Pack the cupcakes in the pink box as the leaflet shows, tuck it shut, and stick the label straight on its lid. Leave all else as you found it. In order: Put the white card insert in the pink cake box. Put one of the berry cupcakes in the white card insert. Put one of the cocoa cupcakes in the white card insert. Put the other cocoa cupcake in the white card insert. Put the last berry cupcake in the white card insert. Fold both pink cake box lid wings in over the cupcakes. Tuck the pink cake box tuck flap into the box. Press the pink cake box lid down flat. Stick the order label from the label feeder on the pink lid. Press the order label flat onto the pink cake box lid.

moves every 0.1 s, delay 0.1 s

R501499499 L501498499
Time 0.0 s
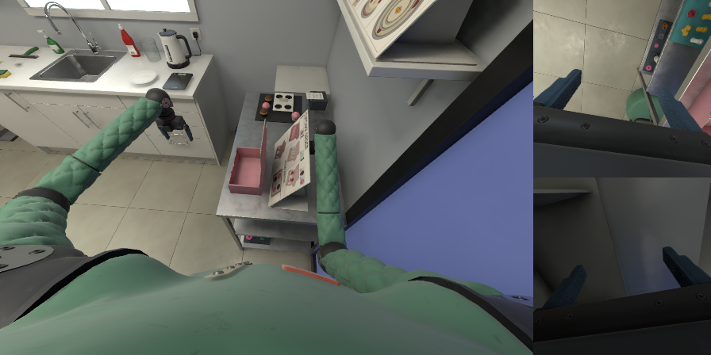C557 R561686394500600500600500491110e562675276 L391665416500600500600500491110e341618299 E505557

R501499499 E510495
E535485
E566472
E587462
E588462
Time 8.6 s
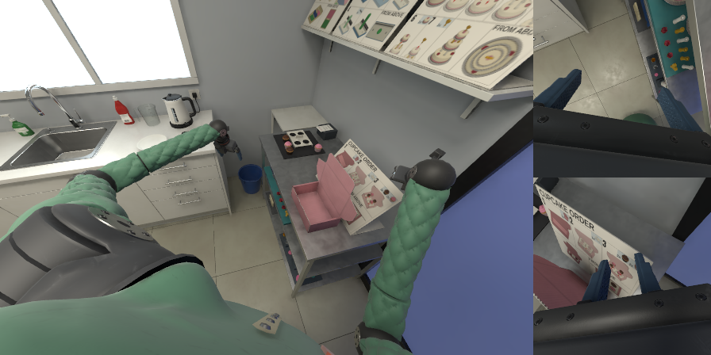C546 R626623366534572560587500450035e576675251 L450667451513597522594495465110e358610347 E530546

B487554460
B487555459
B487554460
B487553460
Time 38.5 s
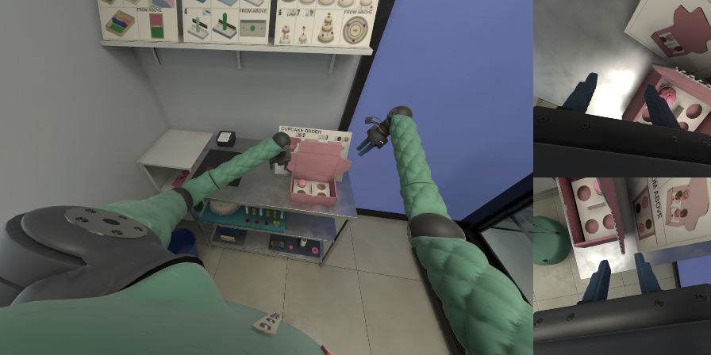C546 R616643431458591506517501599035e613615304 L510673436500597526599497513068e404642352 E530546

L443506510501496501503e466489492
L445507510500497501504e468488493
L444506511500497500500
L444506511500496501500
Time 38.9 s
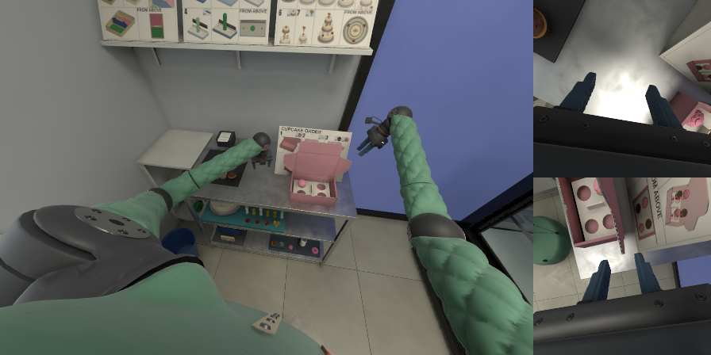C546 R616643431458591506517501599035e613615304 L487677441498597526598498518072e387636347 E530546

L445505511500496501500
L444504512500496501500
L444503512500497501503
L444502512500497501500
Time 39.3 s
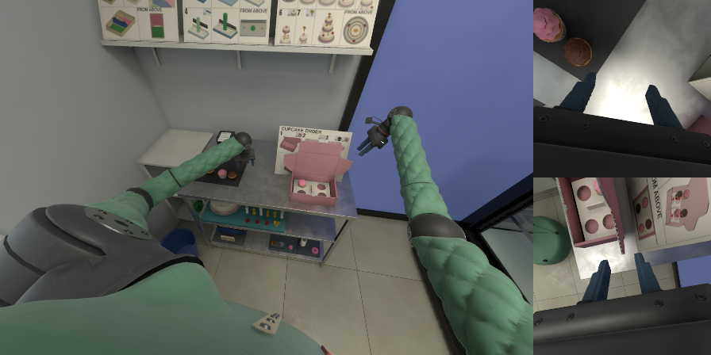C546 R616643431458591506517501599035e613615304 L463679447496597525597498524075e374630342 E530546

L443503512500496501500e479484495
L443504512500496501500
L445503512500496501500
L445504511500496501500
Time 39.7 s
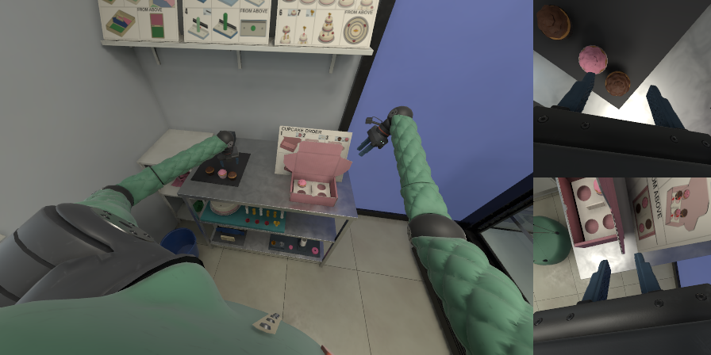C546 R617643431458591506517501599035e613615304 L440682453493597525596499528075e363622338 E530546

L443504511501497501500
L446505511501497500500
L455504509500497500500
L466502506500498501500
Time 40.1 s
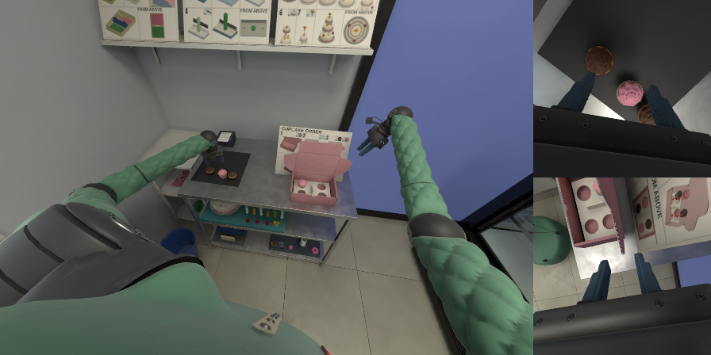C546 R617643431458591506517501599035e614615304 L417685458492597525594500533075e356616335 E530546

L483500502500499501500
hold
hold
hold
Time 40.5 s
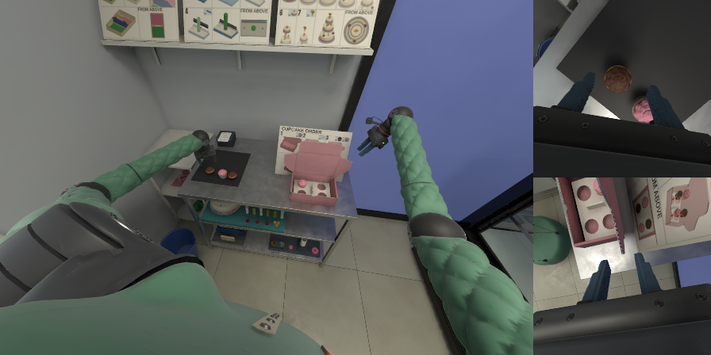C546 R617643431458591506517501599035e614615304 L411685460491597524594500534075e355615335 E530546

hold
L499498498
hold
L498497498
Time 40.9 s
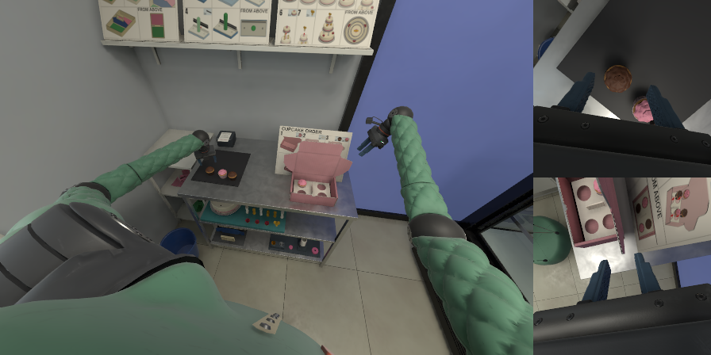C546 R617643431458591506517501599035e614615304 L410685460491597524594501534075e355615335 E530546

L499497498
hold
hold
L500498498
L499503498
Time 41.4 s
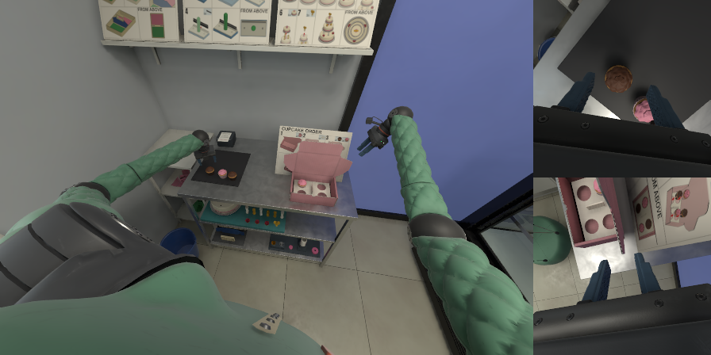C546 R617643431458591506517501599035e614615304 L410685460491597524594501534075e355615334 E530546

L498512498501499500500
L498521498
L499527497
L499526498
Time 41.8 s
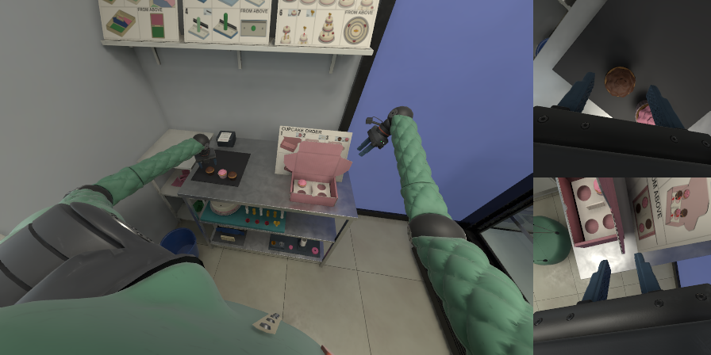C546 R617643431458591506517501599035e614615304 L410694459491596525594500535075e357619334 E530546

L500524498
L500516498
L500506498
L499499499
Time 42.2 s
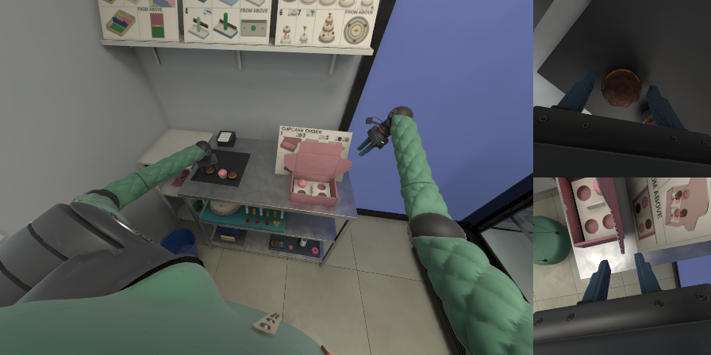C546 R617643431458591506517501599035e614615304 L410701459490596525594500535075e359623333 E530546

hold
L500498498500500499471
hold
hold
hold
